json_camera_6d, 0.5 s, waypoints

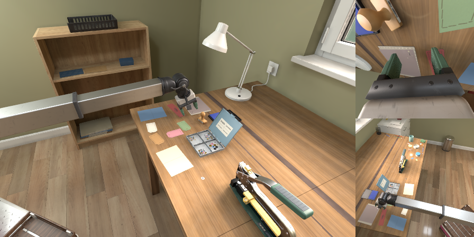R 62 -52 1112, 27 69 66, -89 44 -10, 70. Camera 1403, 0 -81 -59
{"arm": {"position": [0.062, -0.052, 1.112], "rotation": [0.362, 0.566, -0.741, -0.891, 0.444, -0.096], "gripper": 0.070}}

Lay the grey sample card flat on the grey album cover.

{"arm": {"position": [0.023, -0.106, 1.055], "rotation": [0.362, 0.566, -0.741, -0.890, 0.445, -0.095], "gripper": 0.094}}
